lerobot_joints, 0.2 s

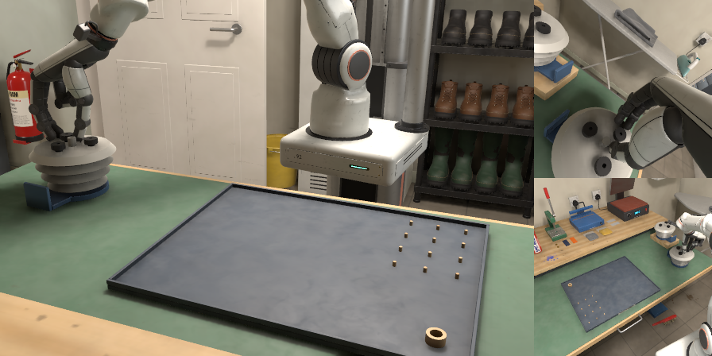R joints 25 21 95 -54 53 64, 624 -353 944, 4 0 -100, 22 -97 1, 33, tips 21 39 177, 34 93 178, 9 94 178, -14 57 92, -31 56 81. Torso joints 440. Base. Camera 1359 527 1263, -81 -46 -36, -50 87 0
{"j1.pos": 24.5, "j2.pos": 21.2, "j3.pos": 94.5, "j4.pos": -54.4, "j5.pos": 52.9, "j6.pos": 63.7, "grip.pos": 25, "thumb_x.pos": 20.9, "thumb_y.pos": 38.9, "thumb_z.pos": 176.8, "index_x.pos": 33.5, "index_y.pos": 93.4, "index_z.pos": 177.8, "middle_x.pos": 8.6, "middle_y.pos": 94.0, "middle_z.pos": 177.7, "ring_x.pos": -13.9, "ring_y.pos": 57.2, "ring_z.pos": 91.9, "little_x.pos": -30.8, "little_y.pos": 56.1, "little_z.pos": 80.5, "t1.pos": 440.5, "forward.pos": 0.0, "left.pos": 0.0, "turn_left.pos": 0.0}

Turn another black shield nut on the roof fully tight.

{"j1.pos": 26.4, "j2.pos": 19.5, "j3.pos": 96.9, "j4.pos": -49.1, "j5.pos": 45.1, "j6.pos": 54.5, "grip.pos": 24, "thumb_x.pos": 21.0, "thumb_y.pos": 38.5, "thumb_z.pos": 176.3, "index_x.pos": 33.6, "index_y.pos": 93.2, "index_z.pos": 177.8, "middle_x.pos": 8.6, "middle_y.pos": 93.9, "middle_z.pos": 177.7, "ring_x.pos": -13.9, "ring_y.pos": 57.3, "ring_z.pos": 93.4, "little_x.pos": -30.3, "little_y.pos": 56.1, "little_z.pos": 82.5, "t1.pos": 440.5, "forward.pos": 0.0, "left.pos": 0.0, "turn_left.pos": 0.0}
